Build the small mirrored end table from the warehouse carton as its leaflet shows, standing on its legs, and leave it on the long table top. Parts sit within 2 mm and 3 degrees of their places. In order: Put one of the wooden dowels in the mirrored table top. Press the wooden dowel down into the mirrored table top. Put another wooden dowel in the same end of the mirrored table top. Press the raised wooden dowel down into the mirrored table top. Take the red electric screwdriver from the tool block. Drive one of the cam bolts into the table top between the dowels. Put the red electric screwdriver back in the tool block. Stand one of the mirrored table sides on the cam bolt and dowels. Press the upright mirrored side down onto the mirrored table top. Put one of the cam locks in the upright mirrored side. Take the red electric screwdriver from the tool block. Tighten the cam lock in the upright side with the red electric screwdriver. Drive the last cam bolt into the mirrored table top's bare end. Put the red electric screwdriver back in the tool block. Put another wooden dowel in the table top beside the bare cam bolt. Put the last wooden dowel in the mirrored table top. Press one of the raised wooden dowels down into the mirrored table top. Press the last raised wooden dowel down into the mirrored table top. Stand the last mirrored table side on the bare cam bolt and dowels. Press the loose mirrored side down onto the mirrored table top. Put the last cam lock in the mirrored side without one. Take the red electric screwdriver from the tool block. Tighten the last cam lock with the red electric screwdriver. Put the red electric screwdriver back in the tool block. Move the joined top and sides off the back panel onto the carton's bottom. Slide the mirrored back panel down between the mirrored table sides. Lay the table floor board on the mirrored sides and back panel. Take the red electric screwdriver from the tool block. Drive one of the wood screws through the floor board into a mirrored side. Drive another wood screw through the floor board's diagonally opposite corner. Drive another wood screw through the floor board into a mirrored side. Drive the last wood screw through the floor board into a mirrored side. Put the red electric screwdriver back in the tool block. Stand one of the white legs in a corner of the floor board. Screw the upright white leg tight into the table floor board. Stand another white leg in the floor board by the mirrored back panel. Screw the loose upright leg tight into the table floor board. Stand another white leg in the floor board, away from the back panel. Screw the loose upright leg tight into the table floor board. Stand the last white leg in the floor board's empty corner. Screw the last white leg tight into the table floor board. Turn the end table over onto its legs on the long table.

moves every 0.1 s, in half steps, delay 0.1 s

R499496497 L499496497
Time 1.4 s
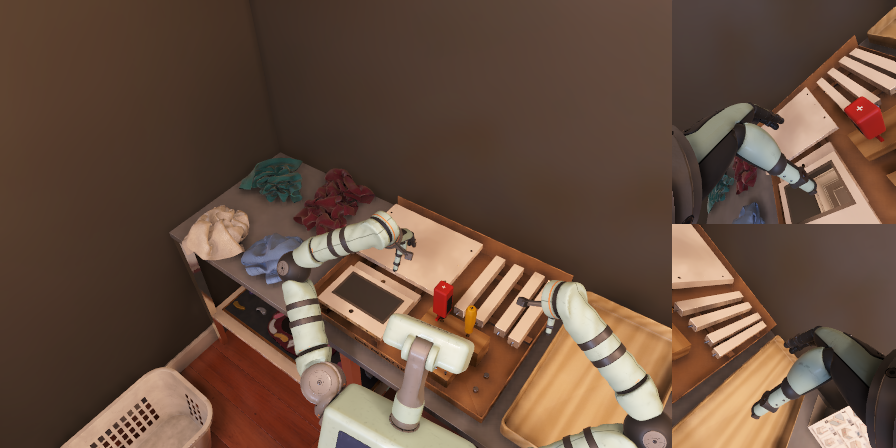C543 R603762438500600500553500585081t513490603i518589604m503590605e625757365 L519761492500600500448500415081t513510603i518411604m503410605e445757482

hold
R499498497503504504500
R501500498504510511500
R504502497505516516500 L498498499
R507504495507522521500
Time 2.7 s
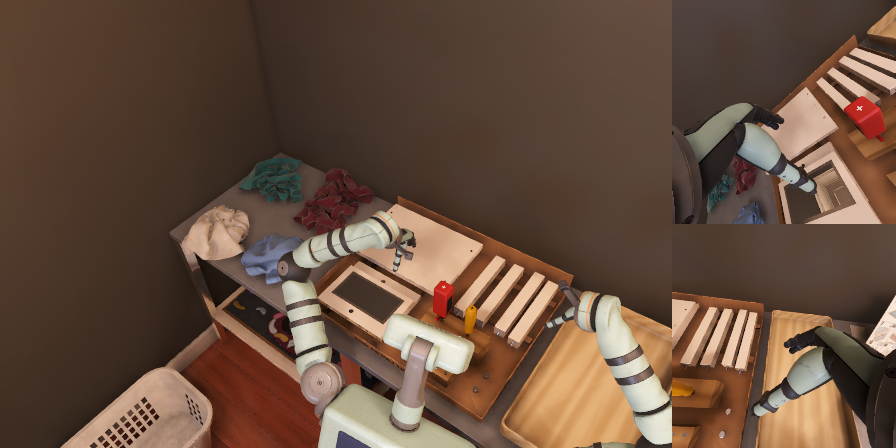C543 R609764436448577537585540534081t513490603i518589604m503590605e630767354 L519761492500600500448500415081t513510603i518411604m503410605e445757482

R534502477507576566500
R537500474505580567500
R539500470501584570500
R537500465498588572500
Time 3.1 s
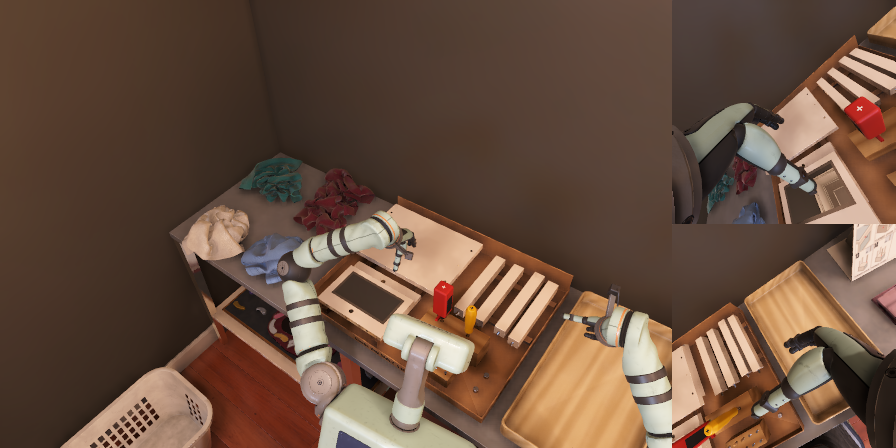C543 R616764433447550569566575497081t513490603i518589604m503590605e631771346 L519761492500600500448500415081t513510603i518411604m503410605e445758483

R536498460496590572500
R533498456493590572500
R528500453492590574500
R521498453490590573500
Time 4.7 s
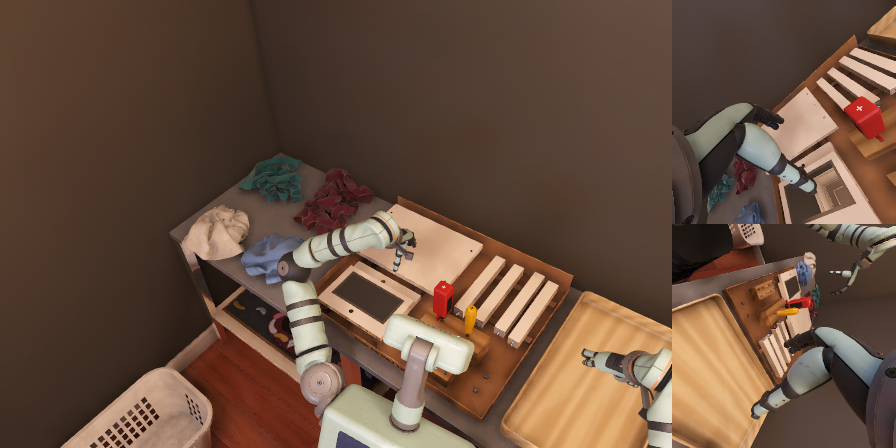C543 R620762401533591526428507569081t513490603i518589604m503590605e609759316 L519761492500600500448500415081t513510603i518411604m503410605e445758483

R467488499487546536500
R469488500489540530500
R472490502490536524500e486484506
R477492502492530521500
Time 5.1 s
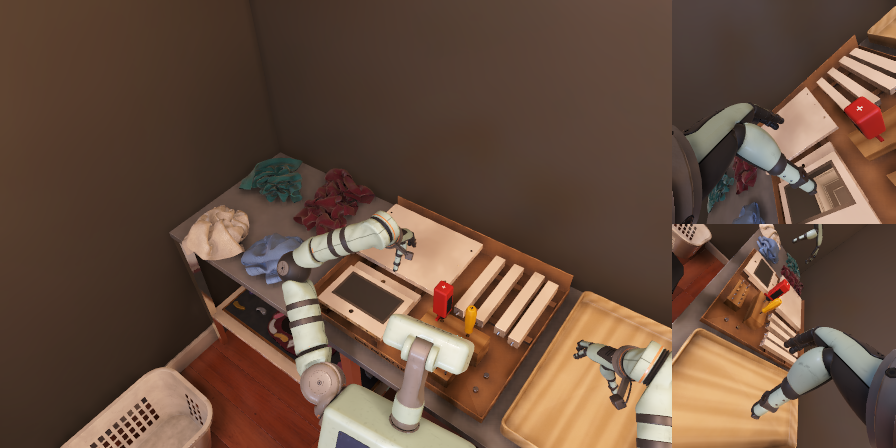C543 R612760400513599507457499590081t513490603i518589604m503590605e603753316 L519761492500600500448500415081t513510603i518411604m503410605e445758483

R483494503495524515500
R487494500496516512500
R491496500498510508500
R496496500
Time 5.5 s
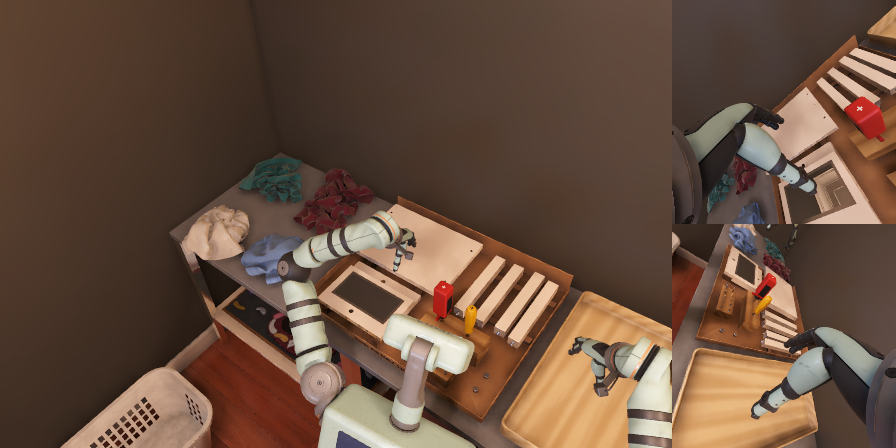C543 R608759400501600500475500597081t513490603i518589604m503590605e600750316 L519761492500600500448500415081t513510603i518411604m503410605e445758483

hold
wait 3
R497496496
R496496496
R497496496
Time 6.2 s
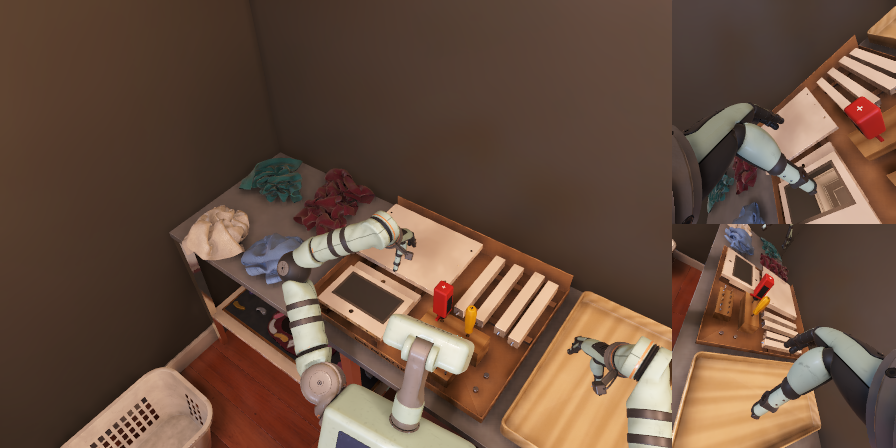C543 R607758400500600500477500597081t513490603i518589604m503590605e599750316 L519761492500600500448500415081t513510603i518411604m503410605e445758483

hold
hold
hold
B501504499
B503513496
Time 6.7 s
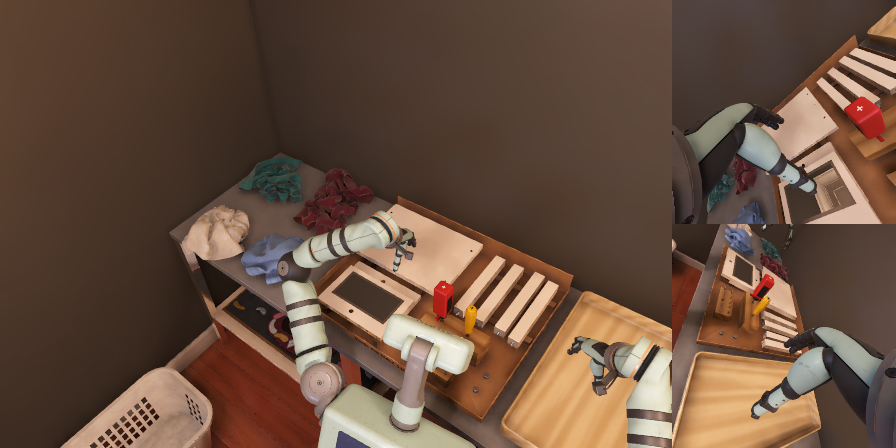C543 R607758400500600500477500597081t513490603i518589604m503590605e599750316 L519761492500600500448500415081t513510603i518411604m503410605e445758483

B505524493
B508534491
B510543488
R495496502 B512551485
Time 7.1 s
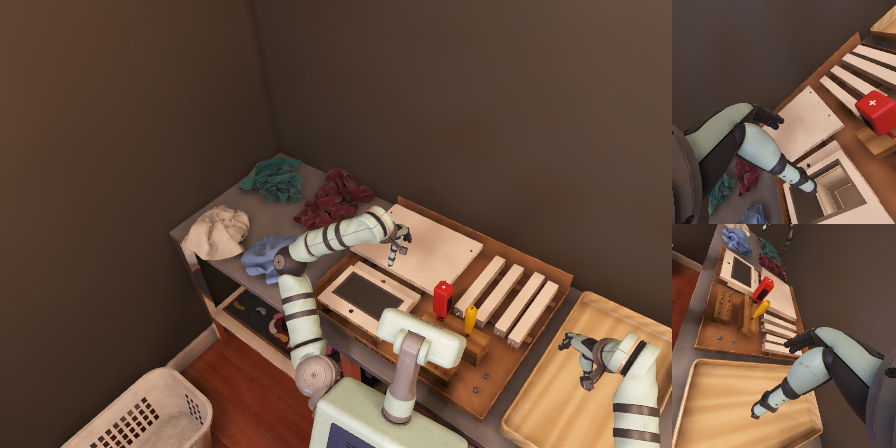C543 R601758405499600500479499598081t513490603i518589604m503590605e591750322 L515761498500600500446500416081t513510603i518411604m503410605e440758490

B514558484
B515562483
B515563482
B515562482
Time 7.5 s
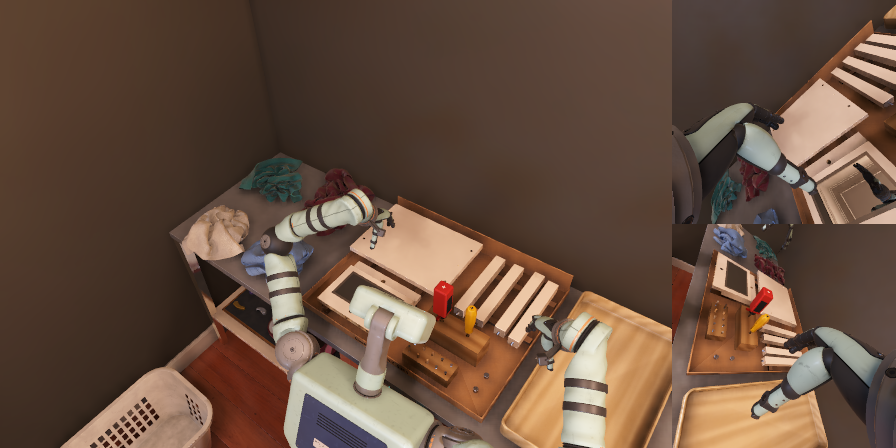C543 R585758418500600500484500599081t513490603i518589604m503590605e572750335 L504761515500600500442500419081t513510603i518411604m503410605e430758511

B515560483
B513555484
B511549486
B509541489
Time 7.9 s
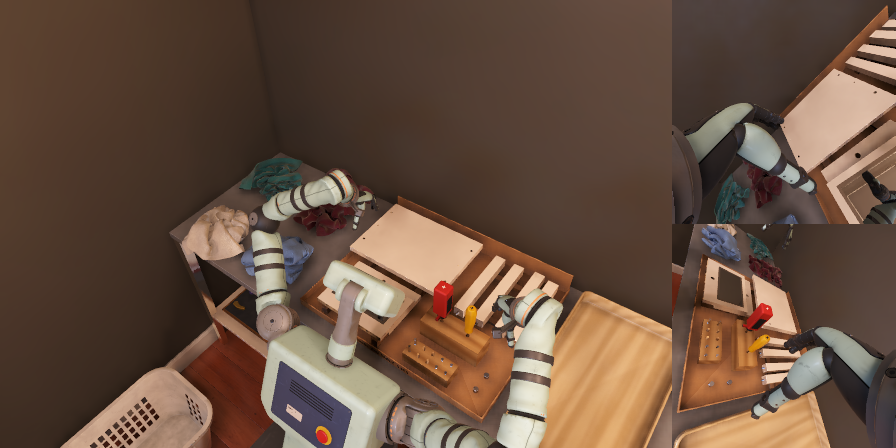C543 R568758434500600500489500599081t513490603i518589604m503590605e548750353 L492761536500600500437500422081t513510603i518411604m503410605e417758538

B507530492
B505519495
B502509497
hold
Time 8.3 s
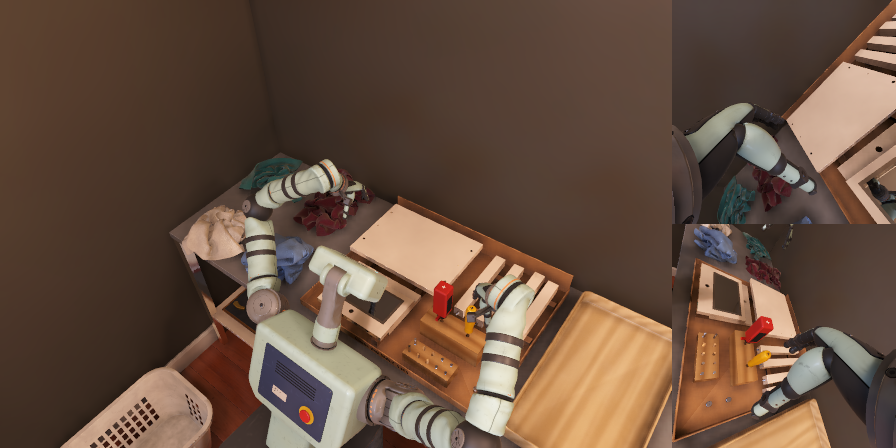C543 R561758441500600500492500600081t513490603i518589604m503590605e542750358 L487761544500600500436500423081t513510603i518411604m503410605e414757545

hold
L497496496
hold
hold
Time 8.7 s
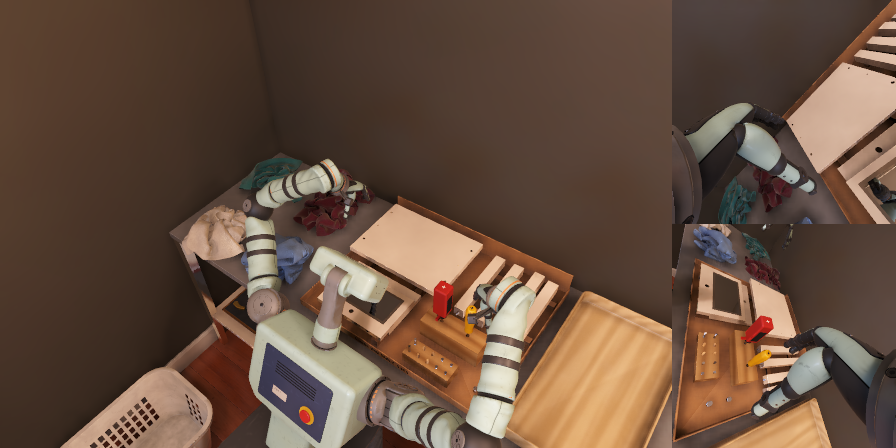C543 R561758440500600500492500600081t513490603i518589604m503590605e541750358 L488761543500600500435500424081t513510603i518411604m503410605e414758546

hold
hold
hold
R496484496e490480502 L496484496e491480491
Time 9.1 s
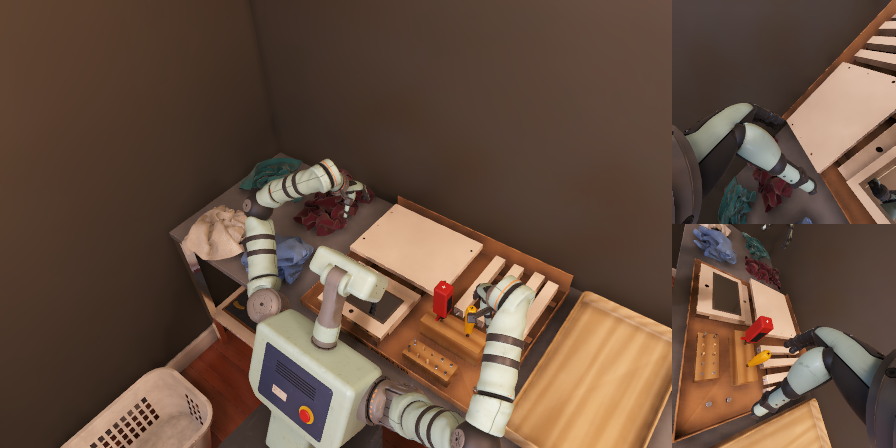C543 R561758440500600500492500600081t513490603i518589604m503590605e541750358 L488761544500600500436500424081t513510603i518411604m503410605e414758546

R492466494501500498500e475452497 L492464494501500498500e478452478
R491450491e470430494 L489446490e475434474
R493444492503500499500e471420499 L493440492e483432476
R499446497e476422504 L498446499e490438479
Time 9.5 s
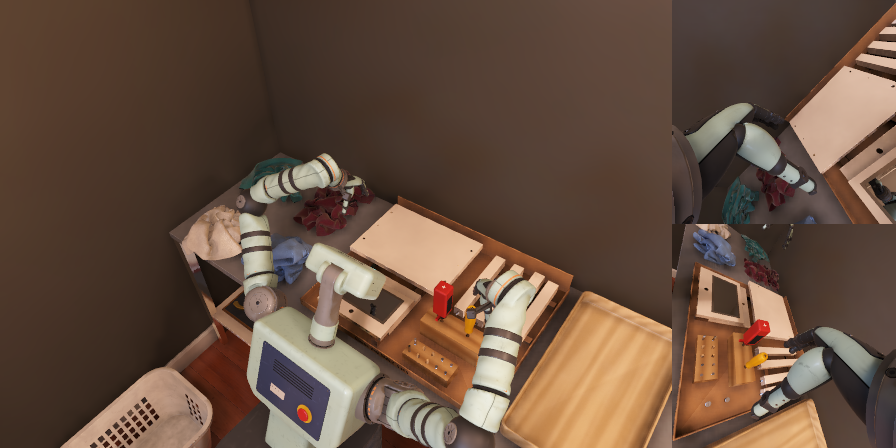C543 R560752439500600501492499600081t513490603i518589604m503590605e536741357 L487754542501600500436501424081t513510603i518411604m503410605e410748541

R503458504500500500500e484428505 L503460504e492448485
R505470507e487432505 L505472507e492454489
R504482506499500502500e489438504 L504484506e492462494
R501494503 L501498503500500500500e496484498
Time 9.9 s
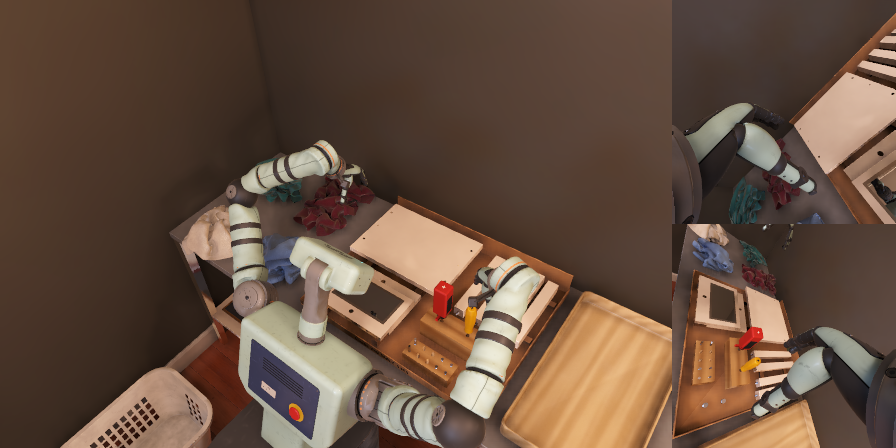C543 R561742440500600501491499600081t513490603i518589604m503590605e531725357 L488744543501600500436500424081t513510603i518411604m503410605e407735537

R500500500 L499502502
hold
L500494500500500500500
hold
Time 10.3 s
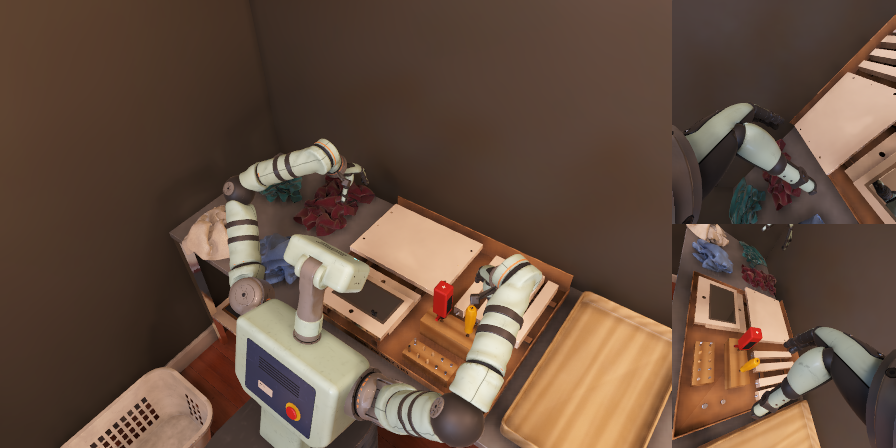C543 R561742440499600500491499600081t513490603i518589604m503590605e531721358 L488745544500600500436500424081t513510603i518411604m503410605e406733537

hold
hold
hold
R500498500498500499500
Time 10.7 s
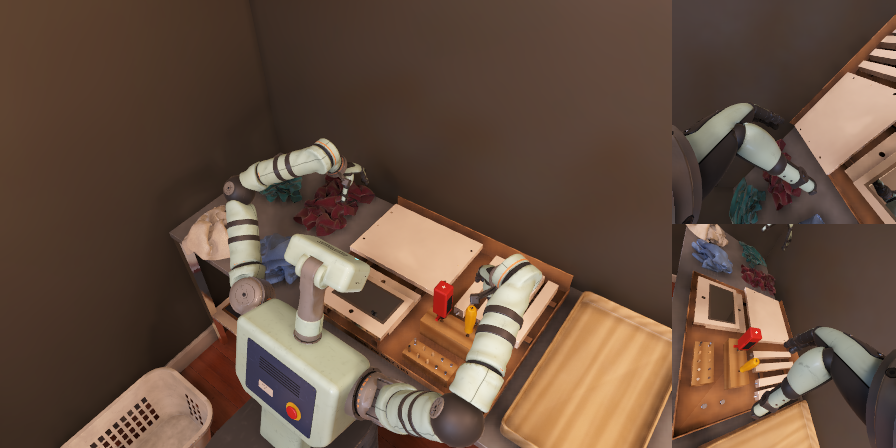C543 R561742440499600501492499600081t513490603i518589604m503590605e530721357 L488744543500600500436500424081t513510603i518411604m503410605e406733537

hold
R496494498503500499500 L498498495t500497501i500503501m500503500
R493490501510496498500e519514489 L504504484500504500500t500492501i500509501m500509500
R489488508517492497500e540530482 L509514469500510500500t500488501i500511501m500512500
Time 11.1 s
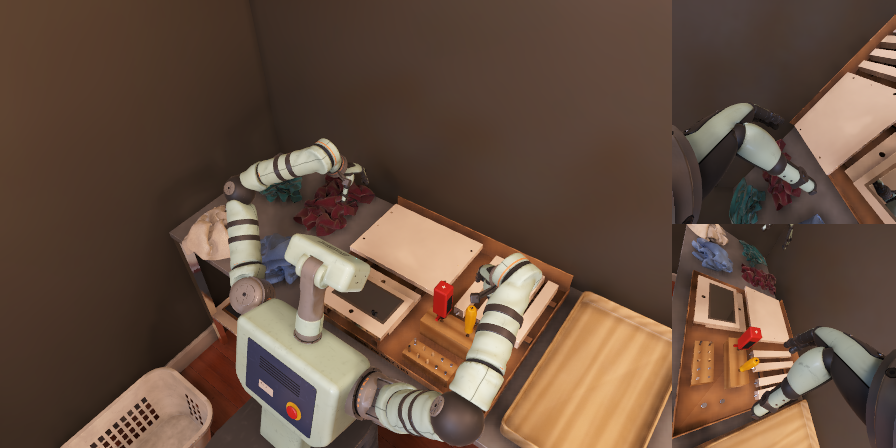C543 R561742440500600501492499600081t513490603i518589604m503590605e530721357 L488745543500600500436500424081t513510603i518411604m503411605e406733537

R488482516529486496500e557550475 L520532447500516500500t500488500i500512500m500512500
R484476523540482495500e560562474 L528544429500520500500t500489500i500511500m500512500
R481472524548482493500 L531550419500524500500t500489500i500511500m500512500
R481468524551484492500 L531554415498524499500t500487500i500511500m500512500
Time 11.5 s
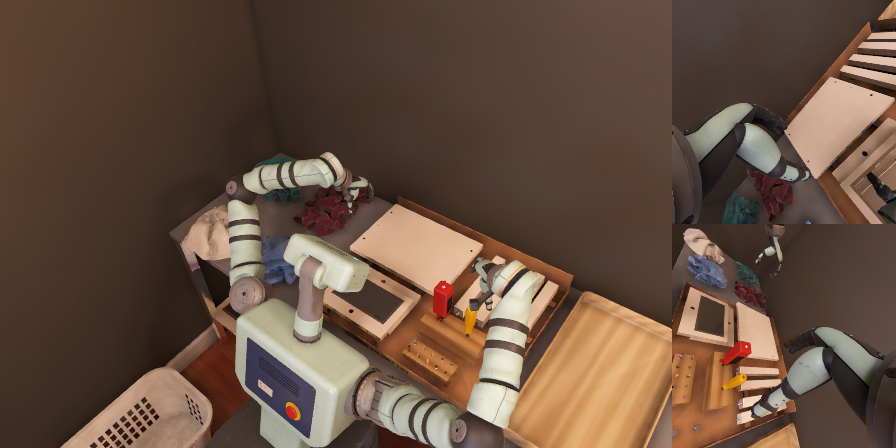C543 R559738446502596526480475595081t513490603i518589604m503590605e542734350 L494753531500600501426500433054t513495605i518428606m503427605e410734538

R481464524553488493500 L530554412498524499500t500488500i500511500m500512500
R484464523555494494500 L531554415498526499500t500489500i500512500m500512500
R490464520556502494500 L531554415498526499500t500491500i500506500m500505500
R494464517554510495500 L531554415498526499500t500497500i500505500m500505500
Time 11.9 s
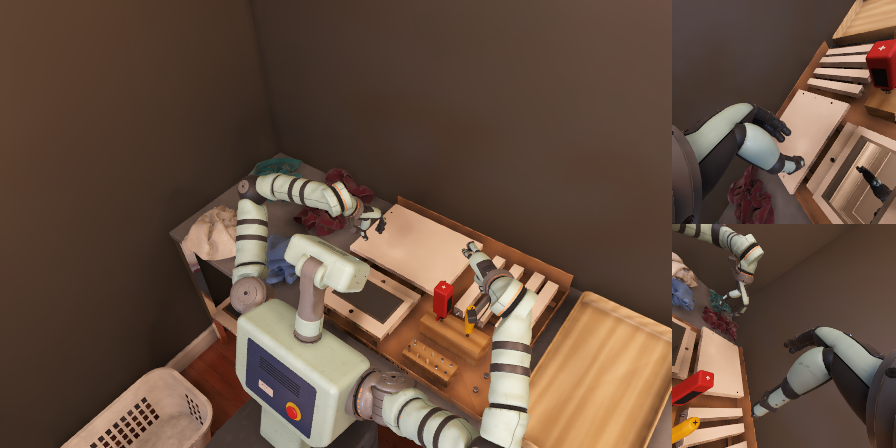C543 R556731452504581559472445578081t513490603i518589604m503590605e545741346 L500764514500600501416500446030t513482605i518440606m504440605e417735539

R500466513550518498500 L531554415500526500500t500496500
R506472510548524502500 L531554415500526500500t500494498i500506498m500503499
R515478505542532505500 L532554413498524499500t502480493i499514495m500507497
R521486502533540510500 L533554416498520499500t500499500i500499500m500501500
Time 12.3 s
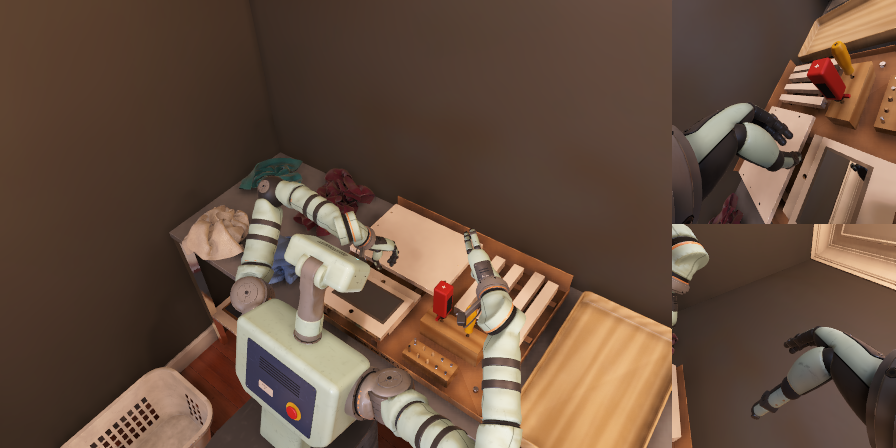C543 R557723456513553584479419555081t513490603i518589604m503590605e542747341 L508777496500600501407500463018t513476604i518446605m504445605e431737538

R525498499523544516500 L531554415498514499500t499505502i500496502m500499501
R525508495513542518500 L529554419499508497500e587524469
R522516495500536518500e442448509 L527546428499504497500
R521524495491530518500e472470511 L524540438
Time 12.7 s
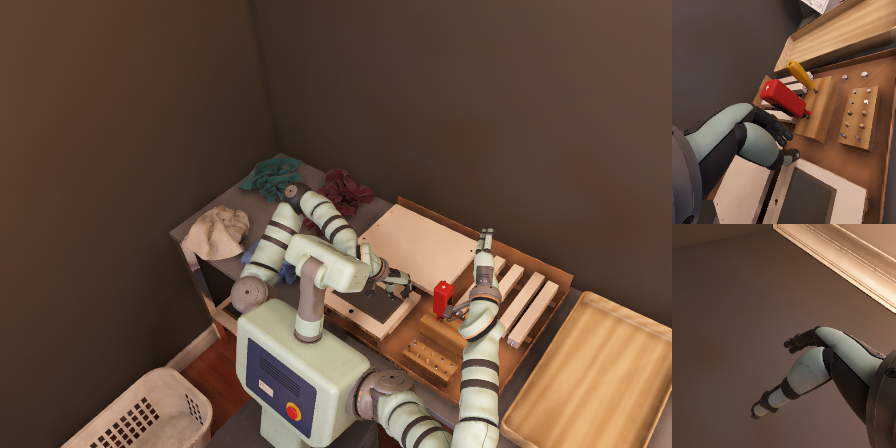C543 R563723456535540585504409542081t513490603i518589604m503590605e529738339 L515790477500600501403500474016t513474604i517446605m504446605e450741532

R519532494483526521500e494486508 L523538440
R518542491475522523500e501492507 L525540436
R512552488465516525500e502490510 L524540434
R506558487458506526500e506490510 L520532447
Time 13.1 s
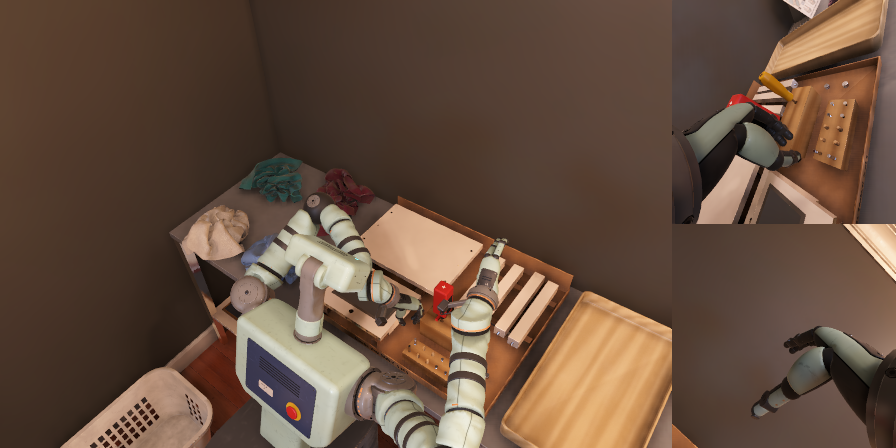C543 R569731454544556571527417549081t513490603i518589604m503590605e525734340 L521799463500600501403500474018t512476605i517446606m504446605e464743523

R497560487454496526500e541510507 L511520465
R491560487452486525500e580540506 L504508484
R487558487451478523500e585544513 L500500496
R483554485453472519500e569532519
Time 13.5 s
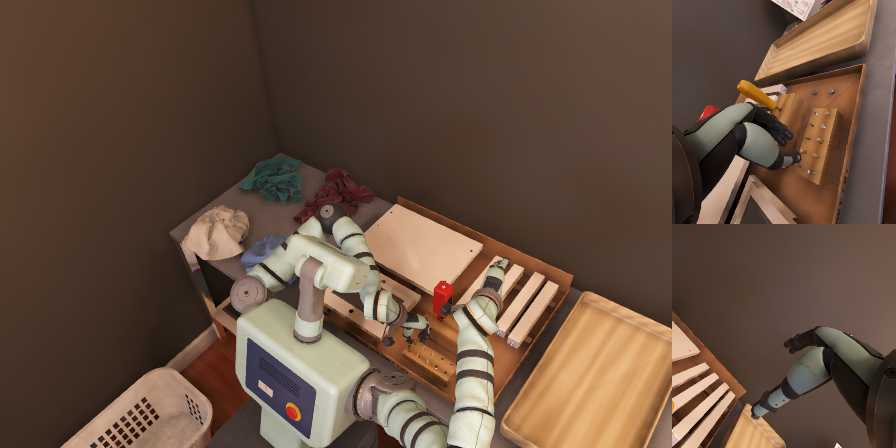C543 R569746450530583547539444573081t513490603i518589604m503590605e533738341 L524805455500600501403500474018t512476605i517446606m504446605e471745516

R480548481454466515500 L497496501
R477542480460462514500
R478538478463460511500
R482532478466460510500
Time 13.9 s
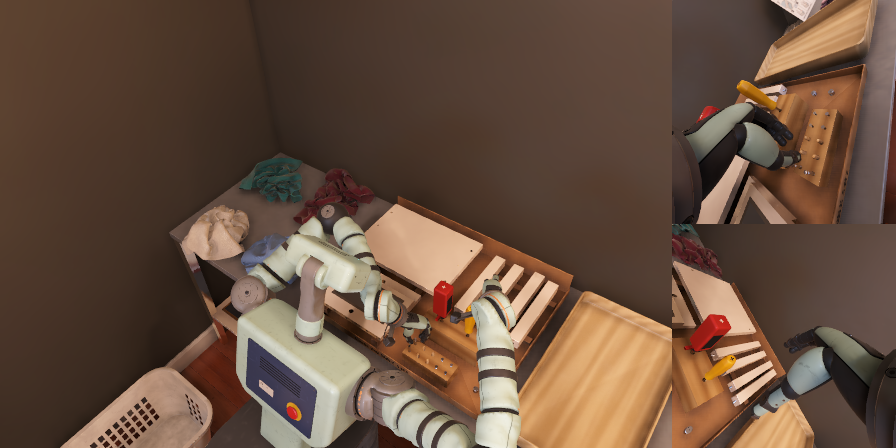C543 R565758446511597522522476595081t513490603i518589604m503590605e545743345 L525805455500600500403500474018t512476605i517446606m504446605e471745516

R484528479471462508500
R486520484479470507500
R489510490487482505500
R494504495495492502500
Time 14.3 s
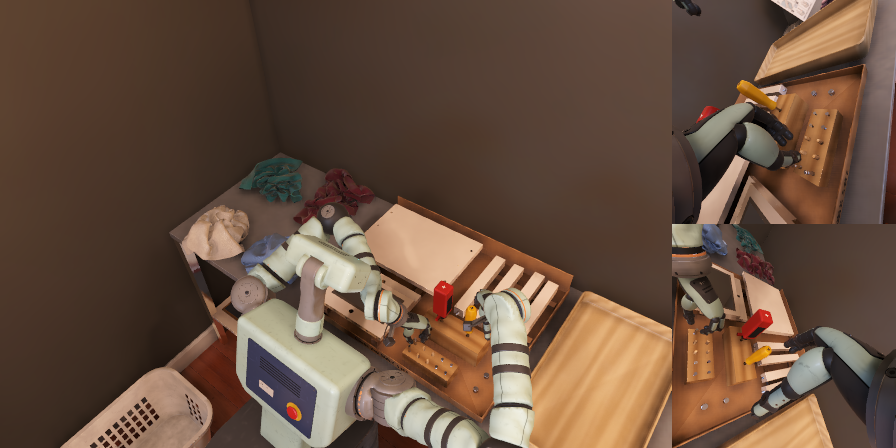C543 R562765441501600503495497600081t513490603i518589604m503590605e551745349 L525805455500600500403500474018t512476605i517446606m504446605e471746516

R496500498497498501500
hold
hold
hold
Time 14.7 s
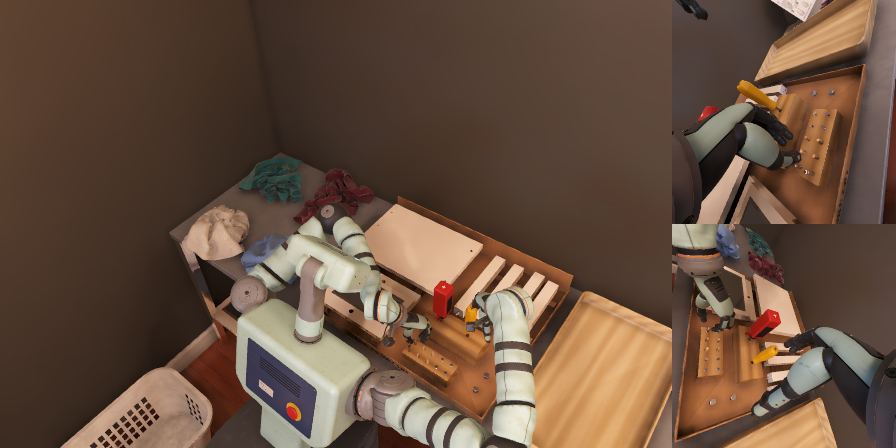C543 R561766440500600500491500600081t513490603i518589604m503590605e552745350 L525805455500600500403500474018t512476605i517446606m504446605e471745516

hold
R496494500 L496496500
R495494502 L494494499
hold
hold
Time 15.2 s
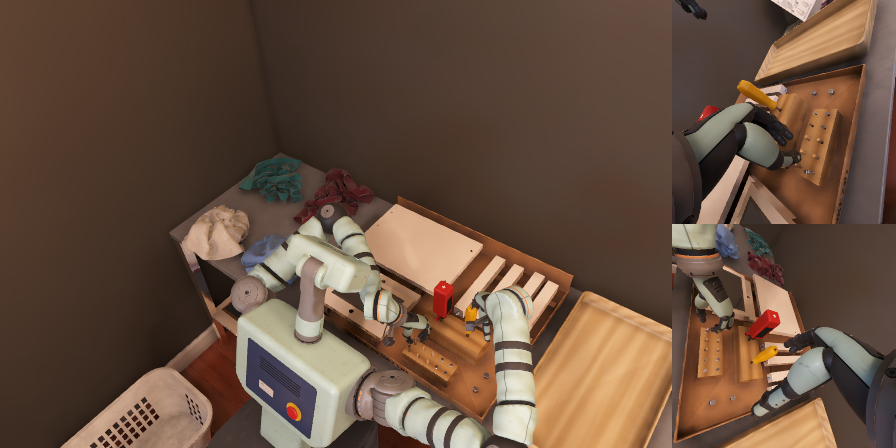C543 R561766440500600500492500600081t513490603i518589604m503590605e552746350 L524804455500600500403500474018t512476605i517446606m504446605e471745516

hold
L499508502
L503524504
L504540504
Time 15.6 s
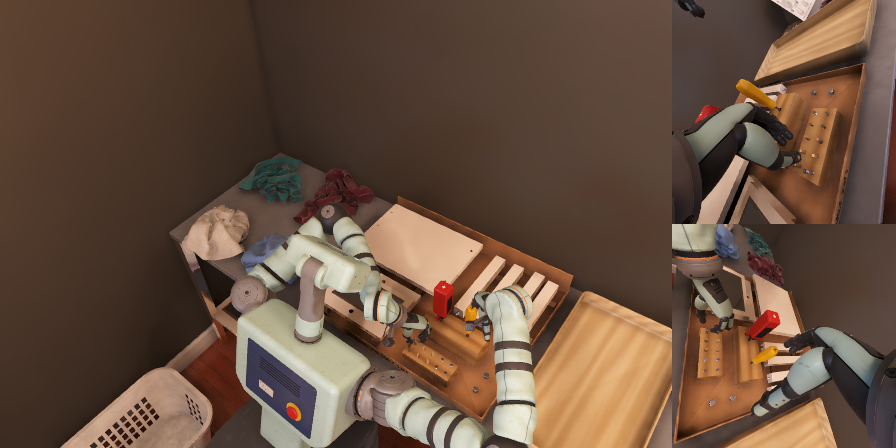C543 R561766440500600500492500600081t513490603i518589604m503590605e552746350 L524806455500600500403500474018t512476605i517446606m504446605e471746516

L505552507
L504552506
L500546504
L499532502
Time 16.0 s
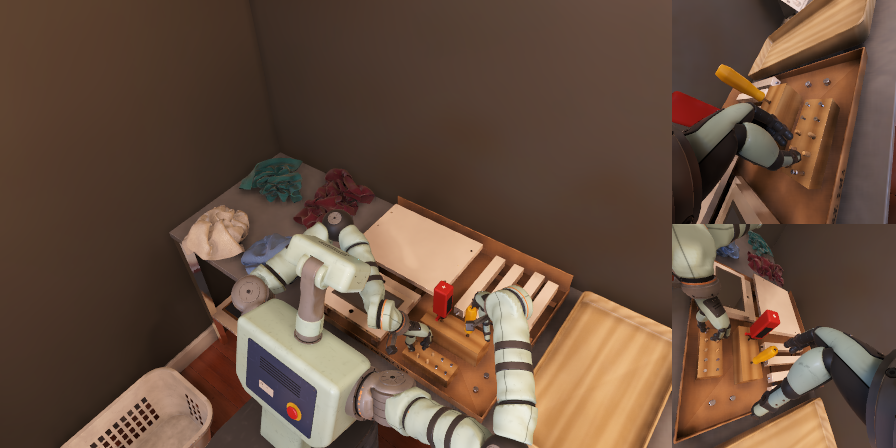C543 R561766440500600500492500600081t513490603i518589604m503590605e552746350 L526818457500600500403500474018t512476605i517446606m504446605e474753517

L498516499
hold
hold
L497498501
hold
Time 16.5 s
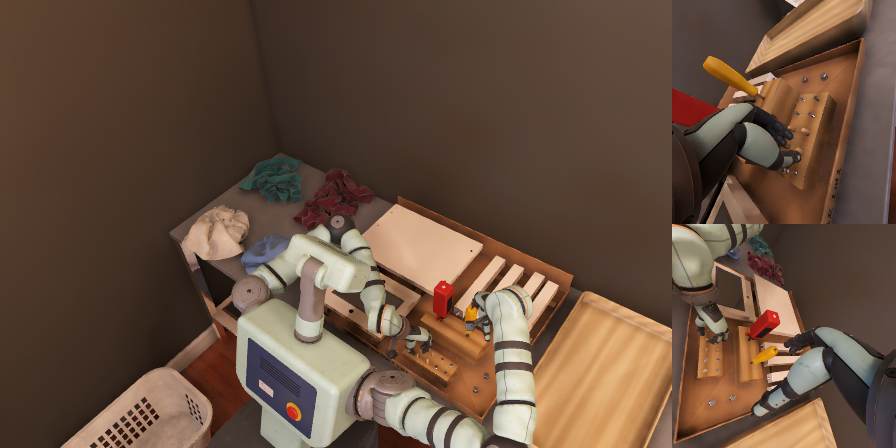C543 R561766440500600500492500600081t513490603i518589604m503590605e552746350 L526821457500600500403500474018t512476605i517446606m504446605e475757517

hold
hold
L496500498
L498506499
L497510501499500502500
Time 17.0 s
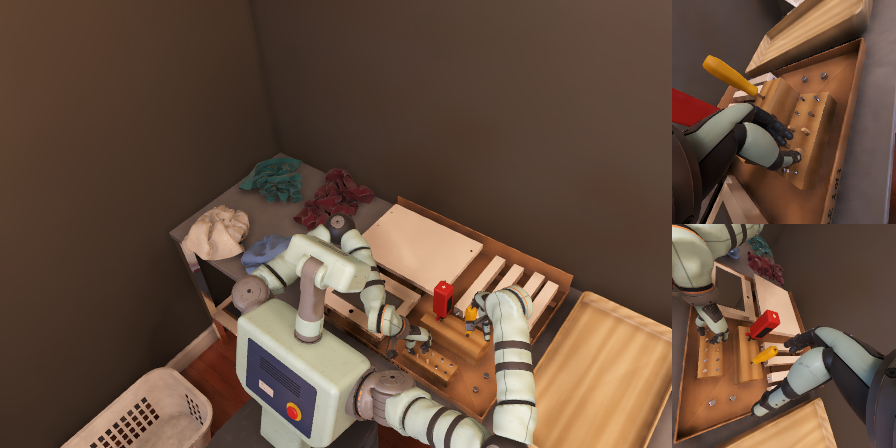C543 R561766440500600500492500600081t513490603i518589604m503590605e552746350 L526822457500600500403500474018t512476605i517446606m504446605e475758517

L497514501
L497516501
L496512500
L496508498
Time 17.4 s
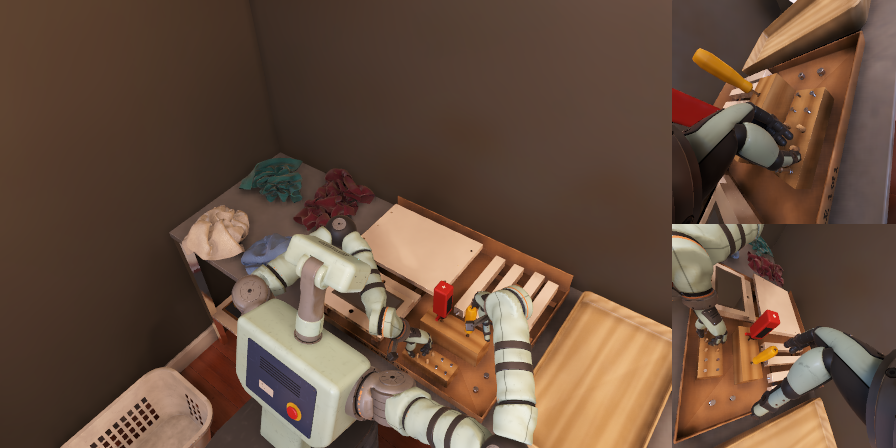C543 R561766440500600500492500600081t513490603i518589604m503590605e552746350 L526825457499600500403499474018t512476605i517446606m504446605e476760517

L498504499
L497500501
hold
hold
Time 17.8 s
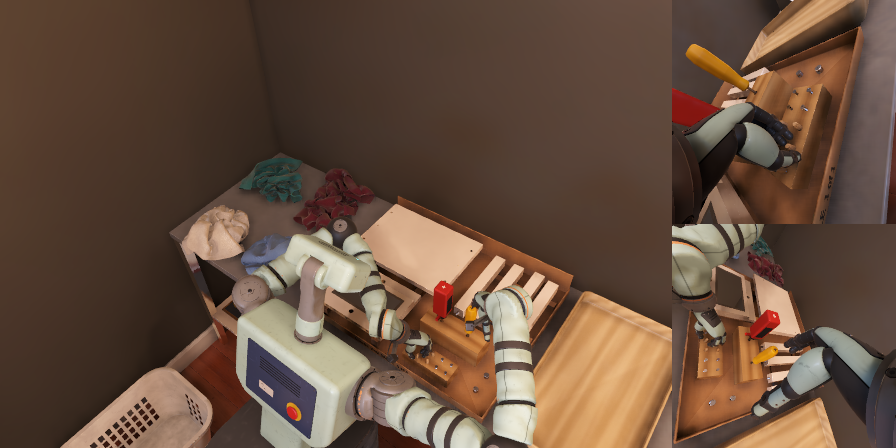C543 R561766440500600500492500600081t513490603i518589604m503590605e552746350 L526827457499600500403499474018t512476605i517446606m504446605e476761517

hold
Lt500493500i500506500m500505500
hold
Lt500493500i500507500m500505500
Lt500494500i500507500m500505500
Lt500494500i500507500m500505500
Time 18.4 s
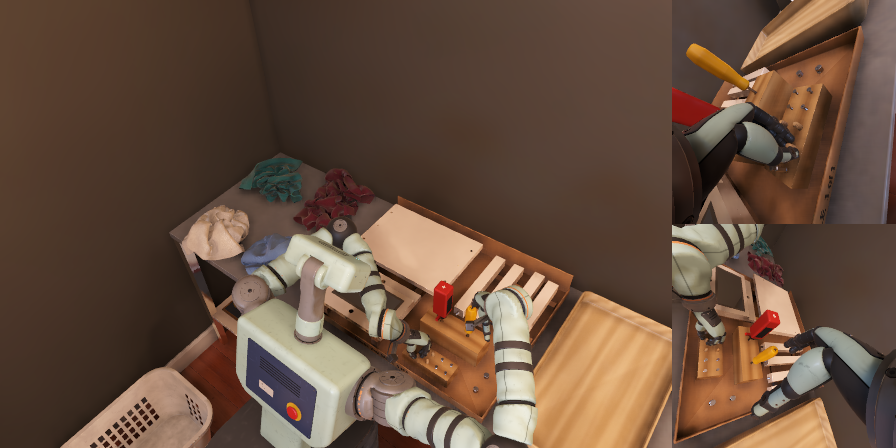C543 R561766440500600500492500600081t513490603i518589604m503590605e552746350 L526827457499600500403499474007t512470605i517451606m504450605e476761517

Lt500494500m500505500
Lt501496498m500501499
Lt501492497i500504498m500502498
hold
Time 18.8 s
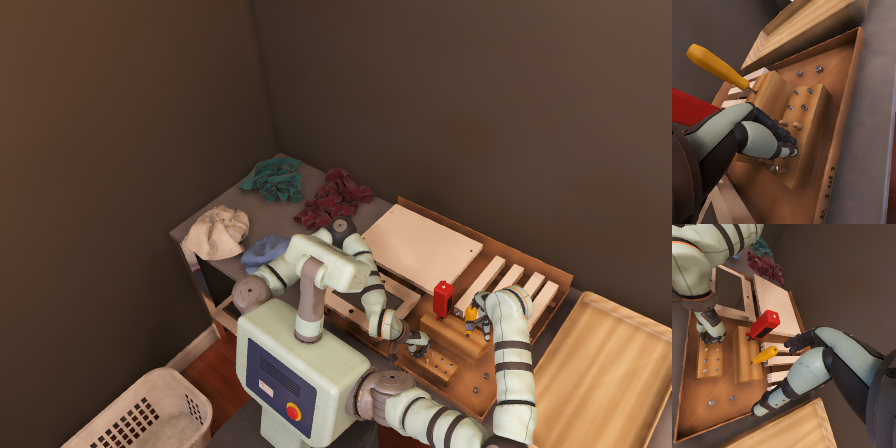C543 R561766440500600500492500600081t513490603i518589604m503590605e552746350 L526827457499600500403499474000t512467606i518456606m503453606e476761517

L498498499t500492497i500505498m500505498
Lt500493498i500502500
hold
Lt500494498i499504498
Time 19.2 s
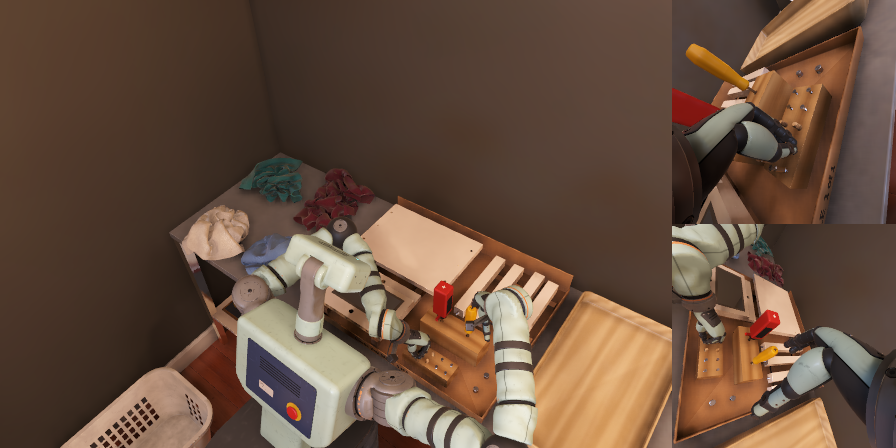C543 R561766440500600500492500600081t513490603i518589604m503590605e552746350 L526827457499600500403499474000t513465605i518458605m503453605e476761517

Li499504499
L497496501t499496499m501503499
L497492501i500503499
L498484499
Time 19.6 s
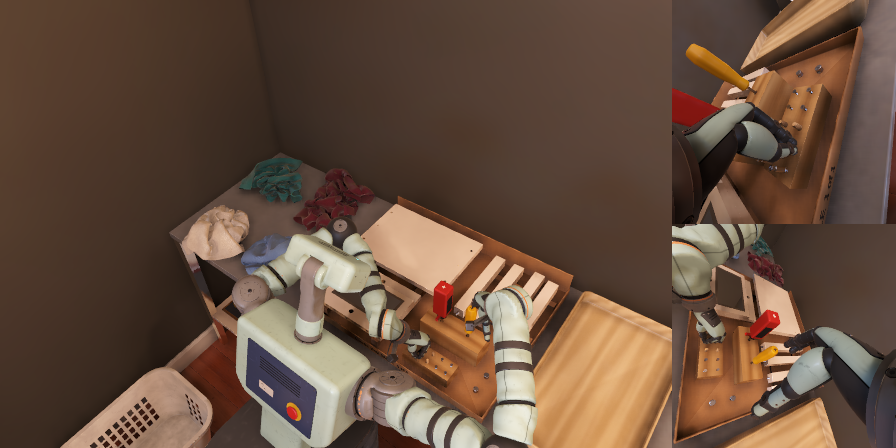C543 R561766440500600500492500600081t513490603i518589604m503590605e552746350 L526827457499600500403499474000t513466605i518459605m503453606e476761517

L496478498t501494498
L495474506500498500500
L491472518500496500500
L485470539500494500500
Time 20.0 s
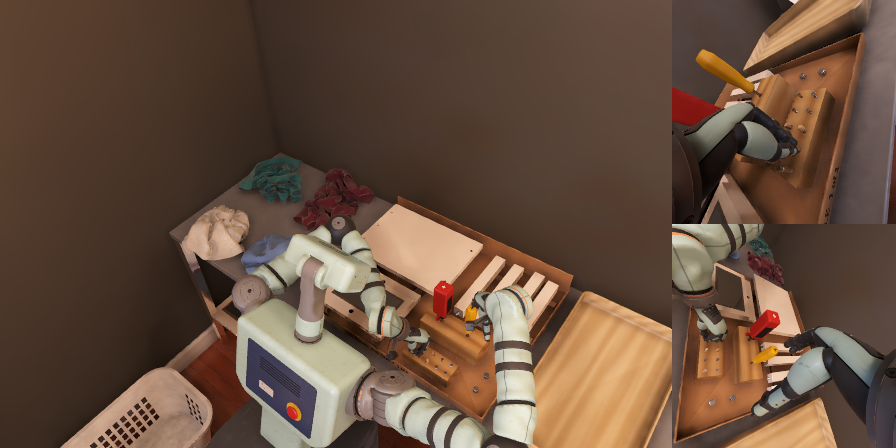C543 R561766440500600500492500600081t513490603i518589604m503590605e552746350 L526822458499600500404499473000t512466605i518459605m503453606e474757519

L480466564500490500500
L473466582500488500500
L470468592500486500500t501493498
L468470596502484501500m500504498
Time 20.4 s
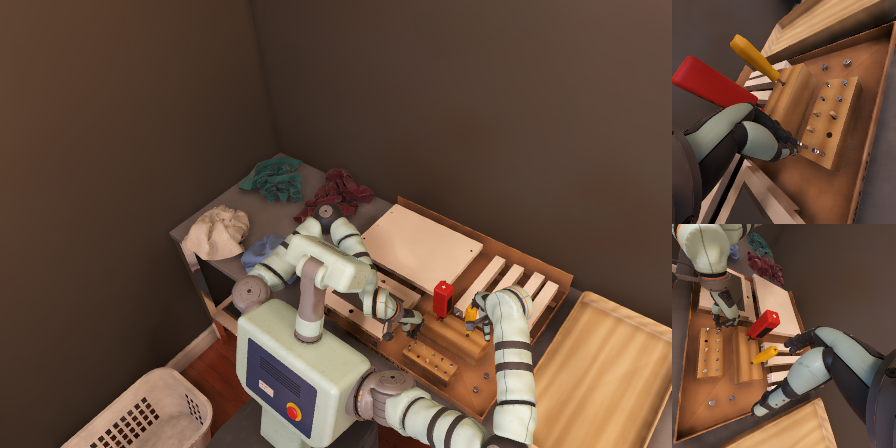C543 R561766440500600500492500600081t513490603i518589604m503590605e552746350 L522817471500600499405500467000t512466605i518459605m503453606e465753527

L467472598502484501500i499504499
L467474598502484501500t501493498
L469476598502484501500
L468480600502484501500
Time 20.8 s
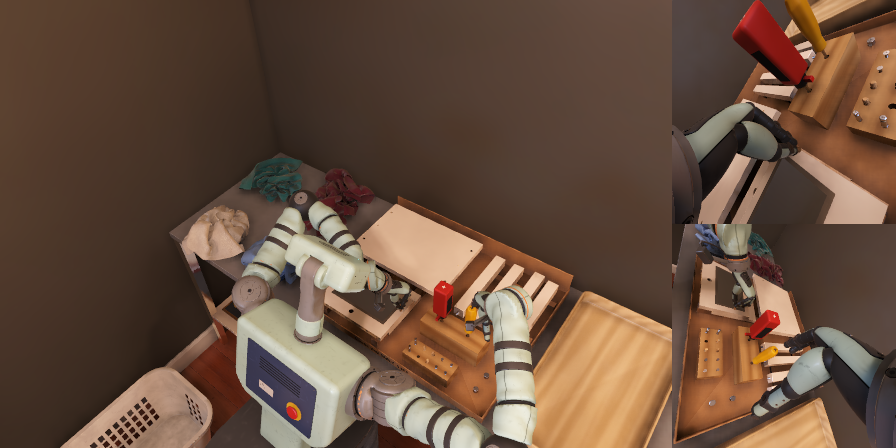C543 R561766440500600500492500600081t513490603i518589604m503590605e552746350 L515811492500600500410500457000t512466605i518459605m503453606e447751538

L468482600502484501500
L466486599500484500500
L466488599500484500500
L468492600502484501500
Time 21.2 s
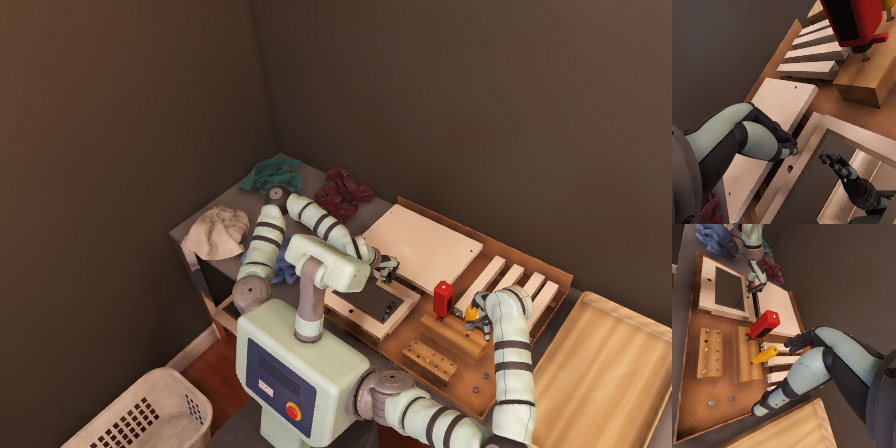C543 R561766440500600500492500600081t513490603i518589604m503590605e552745350 L509807514500600499416500446000t512466605i518460605m503453606e428752545

L468496600502484501500
L466500599502484501500
L467504598500484500500
L468506600503486499500
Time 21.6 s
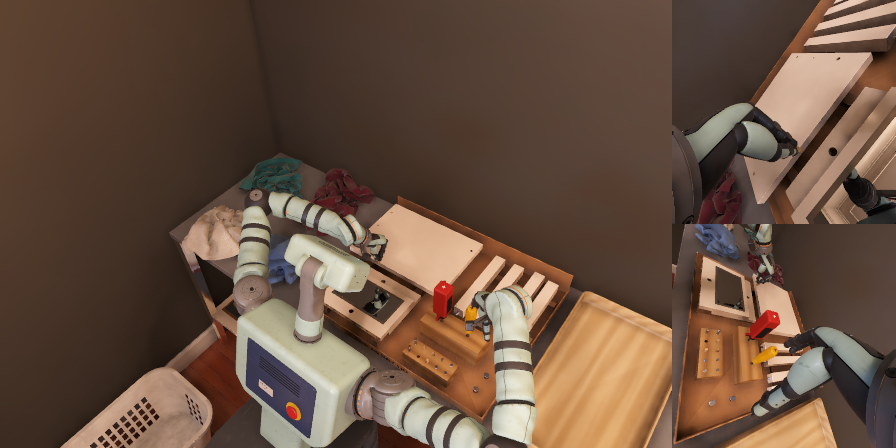C543 R561766440500600500492500600081t513490603i518589604m503590605e552745350 L501807539500600500424499435000t512467605i518460605m503453606e410755547

L468506600503484499500
L468508596500484500500
L471512590500486500500
L475514577503488499500
